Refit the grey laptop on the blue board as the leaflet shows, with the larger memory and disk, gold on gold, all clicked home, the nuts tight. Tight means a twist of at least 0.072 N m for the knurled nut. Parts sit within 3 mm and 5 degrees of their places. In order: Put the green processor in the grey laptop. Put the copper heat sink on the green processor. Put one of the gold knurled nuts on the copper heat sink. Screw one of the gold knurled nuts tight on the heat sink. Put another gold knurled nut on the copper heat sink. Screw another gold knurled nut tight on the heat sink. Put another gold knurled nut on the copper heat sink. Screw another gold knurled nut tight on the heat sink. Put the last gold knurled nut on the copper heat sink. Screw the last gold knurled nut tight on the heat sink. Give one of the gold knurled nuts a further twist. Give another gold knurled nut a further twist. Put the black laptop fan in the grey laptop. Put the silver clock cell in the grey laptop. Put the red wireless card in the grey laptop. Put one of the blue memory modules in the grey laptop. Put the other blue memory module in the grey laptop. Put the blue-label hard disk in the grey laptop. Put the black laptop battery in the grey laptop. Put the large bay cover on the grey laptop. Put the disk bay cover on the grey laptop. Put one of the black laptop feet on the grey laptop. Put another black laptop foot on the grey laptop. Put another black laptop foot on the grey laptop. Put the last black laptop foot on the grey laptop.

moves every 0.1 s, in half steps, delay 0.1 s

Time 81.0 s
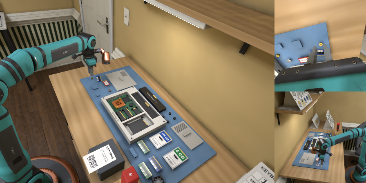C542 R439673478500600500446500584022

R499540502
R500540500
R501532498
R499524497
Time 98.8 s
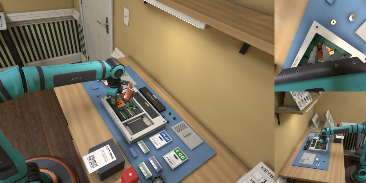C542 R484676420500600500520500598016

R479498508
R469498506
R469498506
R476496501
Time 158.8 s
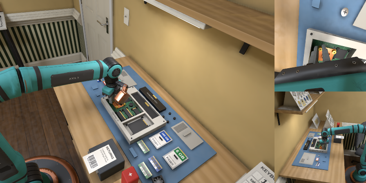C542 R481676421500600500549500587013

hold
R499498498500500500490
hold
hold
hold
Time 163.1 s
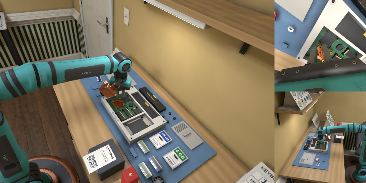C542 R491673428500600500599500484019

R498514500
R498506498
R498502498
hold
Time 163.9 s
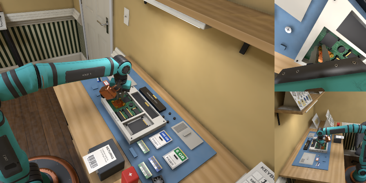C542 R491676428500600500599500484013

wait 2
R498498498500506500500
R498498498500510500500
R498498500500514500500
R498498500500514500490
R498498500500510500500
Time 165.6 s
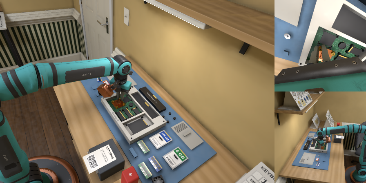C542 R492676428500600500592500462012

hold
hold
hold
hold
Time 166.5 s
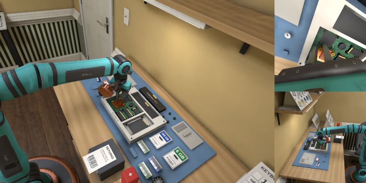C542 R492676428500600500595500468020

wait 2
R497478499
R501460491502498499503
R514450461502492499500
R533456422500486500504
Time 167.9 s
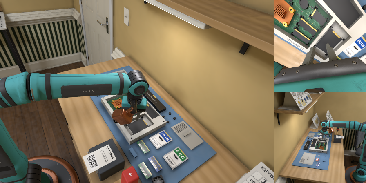C542 R513667379500600501600500497039

R560500355498476498500
R561500353498478500504
R561498355498478500500
R560498355498476500504
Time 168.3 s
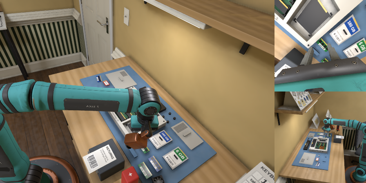C542 R524667354499600501599501511047

R562498355498476498500
R559500356496476497503
R558504363497478497500
R551510379498480500500
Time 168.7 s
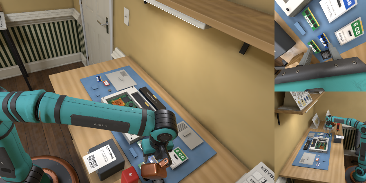C542 R535668328500600501597500526054

R535522412498486499500
R520530450
R507524479
R500512494
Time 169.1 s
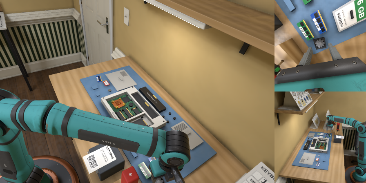C542 R540672317500600501595500532054

hold
hold
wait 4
R496510501
R496524501
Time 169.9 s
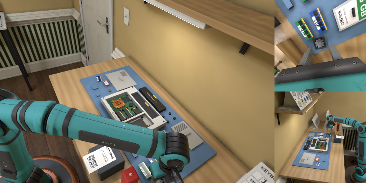C542 R540673317500600500595500532054

R496536501
R496538501
R496532499
R496524499
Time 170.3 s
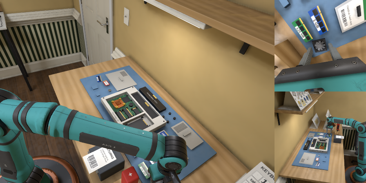C542 R540679317500600500595500532054

hold
R497504501
hold
hold
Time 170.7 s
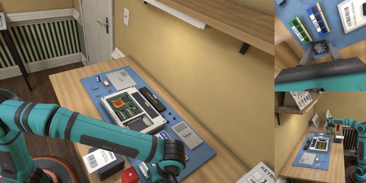C542 R540682317500600500595500532054

hold
R498496499500498500482
hold
hold
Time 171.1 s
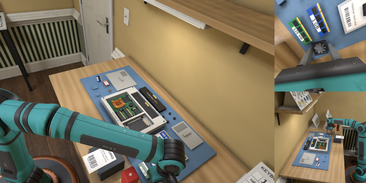C542 R540682317500600500595500533045

R498498499
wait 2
R496470499
R494442504499498497500
R486416527499488497500
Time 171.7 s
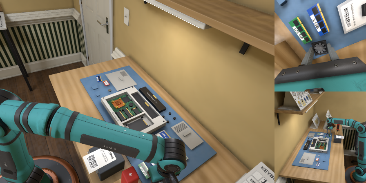C542 R540678317500600500594500533045

R476414557500474500500
R464438598500456500500
R454470626500442500500
R448490644500434500500
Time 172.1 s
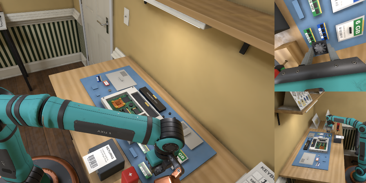C542 R535667331501600499584500554045

R446496648502432501500
R446498648502432501500
R443500648501432501500
R444500648503430500500
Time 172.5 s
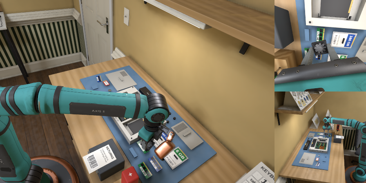C542 R526667358500600499555501584045

R443498649503430501500
R444498648503430501500
R446498649502432499500
R445498651502432499500
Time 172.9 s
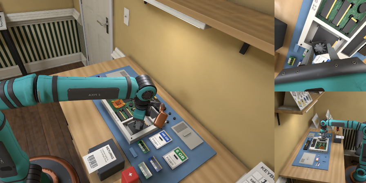C542 R516667384500600499514501599045

R444498650502432500500
R445498649502430502500
R445500647502432502500
R447502641502436500500
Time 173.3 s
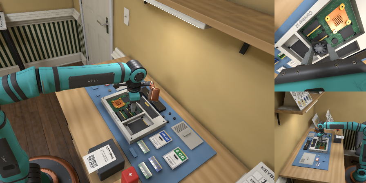C542 R507667411500600499472501596045

R453506628502442501500
R465518592502458501500
R478526556502474501500
R490522524502488501500
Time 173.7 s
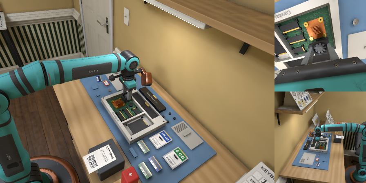C542 R500670429500600499446501584045

hold
hold
hold
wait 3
R498514499
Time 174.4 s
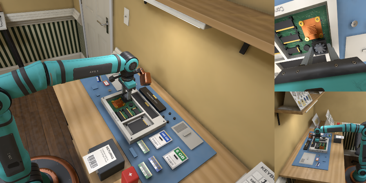C542 R500671430500600500444500583045

R500526500
R500528500
R500518500
R498514499
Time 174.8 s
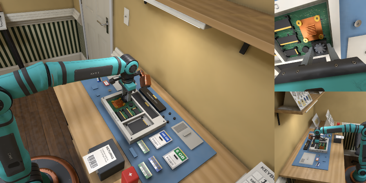C542 R500676430500600500444500583045

R497514498
R498512499
R498514499
R498518499
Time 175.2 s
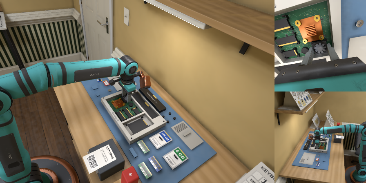C542 R500677430500600500444500583045

R498520499
R498520499
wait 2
R498510499
R498500499500500500510
R498498499500500500508
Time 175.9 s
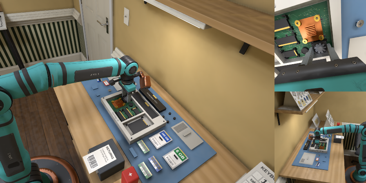C542 R500677430500600500444500583051

hold
hold
hold
hold
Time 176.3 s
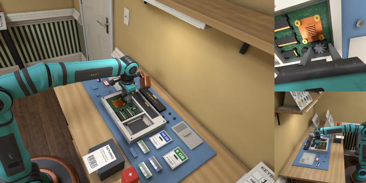C542 R500677430500600500444500583053

hold
R497472501
R492448504500502500493
R467440521500506500500
R437452544500512500491
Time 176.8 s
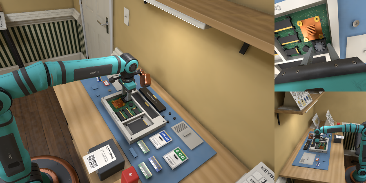C542 R499671431500600500445500584046

R410472565500518500500
R397486575500520500493
R399496571500520500500
R410502563502518501500
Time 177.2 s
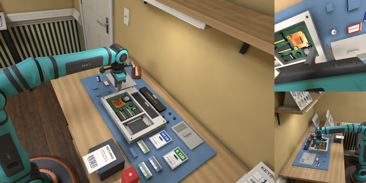C542 R482667443501600499455501589030

R435510546502512501500
R458516529502508501500
R479514513
hold
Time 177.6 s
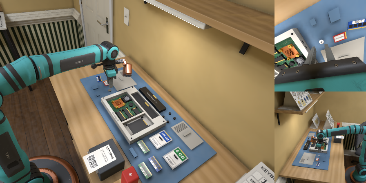C542 R473670450500600500461500592030

hold
R498498499
hold
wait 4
R500512500
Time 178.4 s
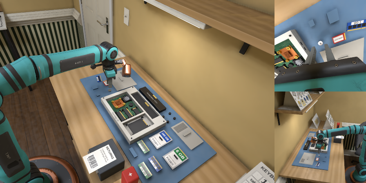C542 R473670450500600500461500592030

R499528502
R499542502
R498544499
R499536497
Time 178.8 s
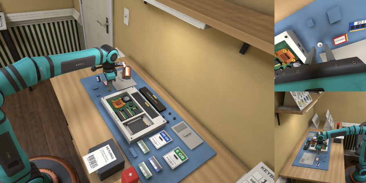C542 R473677451500600500461500592030

R499526497
R498516499
R498508499
hold
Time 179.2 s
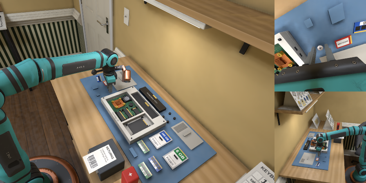C542 R473681451500600500461500592030

hold
hold
R500498500500500500486
hold
hold
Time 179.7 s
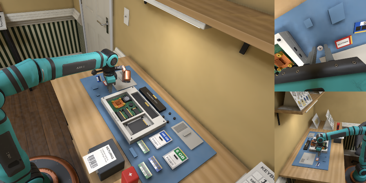C542 R473681451500600500461500592019

R499498497
hold
R499498497500500500496
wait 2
R498458499
R502422494500504500500
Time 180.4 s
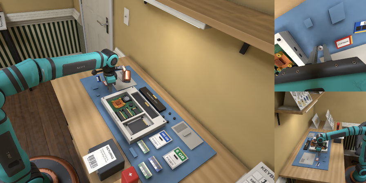C542 R473680451500600500461500592019

R528414471500526500500
R559440442500552500500
R585472420500574500500
R597488410500584500500
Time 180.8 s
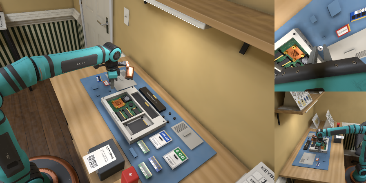C542 R482668443500600501486499599019

R603496404498588500500
R601498403498588500500
R594502410498582498500
R581508423498572499500
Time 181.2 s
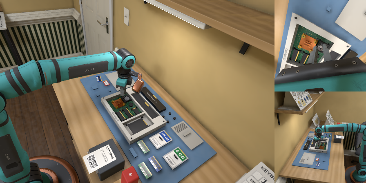C542 R500668426499600501539499592019

R557518444497550499500
R533526468499528498500
R513522487499512498500
R502510496
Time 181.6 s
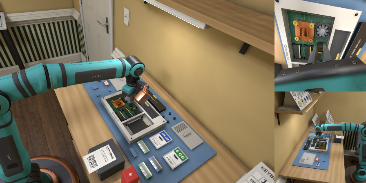C542 R508672419500600500559500581019

hold
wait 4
R497510500
R497522500
R497526500
